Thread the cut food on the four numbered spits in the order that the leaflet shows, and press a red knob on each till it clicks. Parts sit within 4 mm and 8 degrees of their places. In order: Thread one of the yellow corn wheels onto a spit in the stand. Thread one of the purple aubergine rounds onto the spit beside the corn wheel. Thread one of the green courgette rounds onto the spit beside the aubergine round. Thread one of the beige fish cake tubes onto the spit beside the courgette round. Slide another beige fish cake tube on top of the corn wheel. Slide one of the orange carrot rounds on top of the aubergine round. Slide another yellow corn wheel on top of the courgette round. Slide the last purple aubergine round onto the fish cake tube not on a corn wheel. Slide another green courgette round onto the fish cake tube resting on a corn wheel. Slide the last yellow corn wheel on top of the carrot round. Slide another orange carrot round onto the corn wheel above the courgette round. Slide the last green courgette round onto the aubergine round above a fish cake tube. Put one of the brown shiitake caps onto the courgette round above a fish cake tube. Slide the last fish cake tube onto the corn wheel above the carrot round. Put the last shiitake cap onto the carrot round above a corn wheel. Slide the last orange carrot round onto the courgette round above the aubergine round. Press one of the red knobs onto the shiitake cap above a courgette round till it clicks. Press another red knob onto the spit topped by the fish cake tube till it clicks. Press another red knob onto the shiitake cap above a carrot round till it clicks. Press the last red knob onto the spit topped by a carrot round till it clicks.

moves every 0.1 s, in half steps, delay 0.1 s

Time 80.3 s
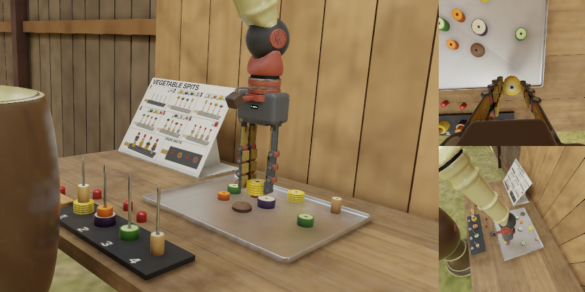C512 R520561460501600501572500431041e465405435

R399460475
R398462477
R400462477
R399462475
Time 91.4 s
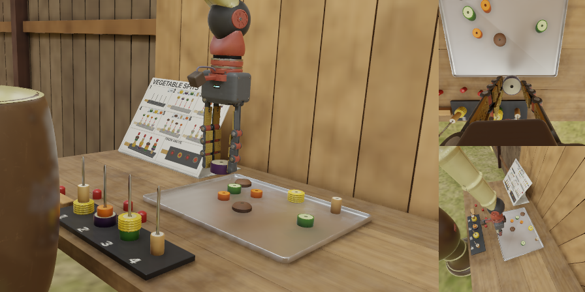C512 R502553465500600501575500434044e454397437

R436468417
R436470417499502501500
R434476415499504501500
R437484418
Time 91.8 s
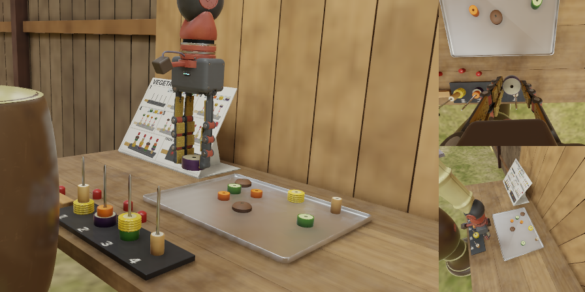C512 R487547445501600501573501432044e441385423

R442490425
R455494440
R468496458
R484498479
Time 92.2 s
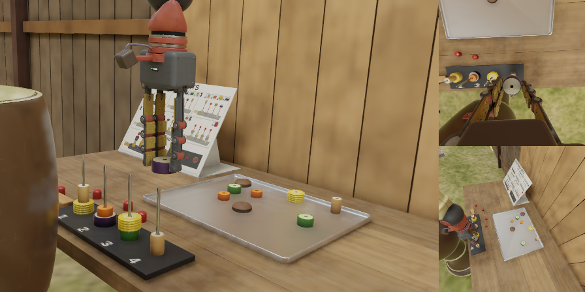C512 R477545432500600501573501431044e435382417

R496498493497500500500
R500498500
hold
R497500497
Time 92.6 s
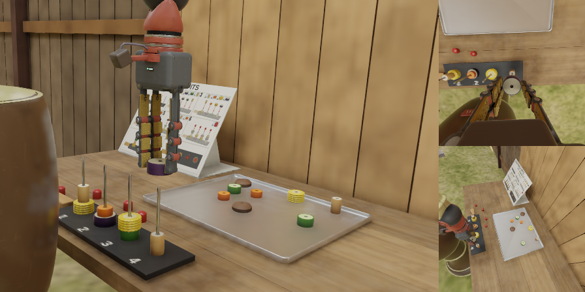C512 R477546431500600500573500431044e435382417

R498510496
R498522496
R498528496
R499530499
